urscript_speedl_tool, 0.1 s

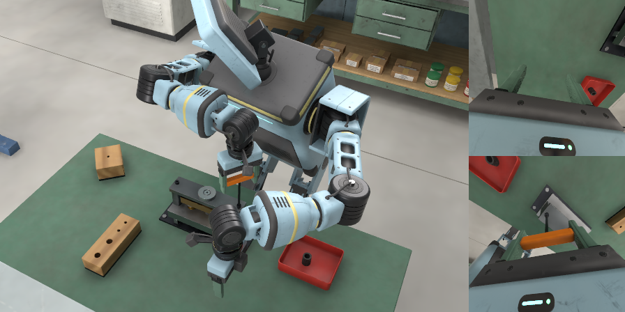R 15 969 916, -1 100 1, -90 0 -43, 83. L -15 1027 649, 0 100 0, 45 0 89, 78. Base. Camera 1212, 0 69 73, 100 0 0

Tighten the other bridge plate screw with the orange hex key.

speedl(in_tool([0.001, 0.002, 0.004, 0.02, 0.01, -1.99]), a=5) # right
rq_move(85) # right
speedl(in_tool([0.000, 0.000, 0.000, 0.00, 0.00, 0.00]), a=5) # left
rq_move(74) # left
set_base([0.000, 0.000, 0.00])
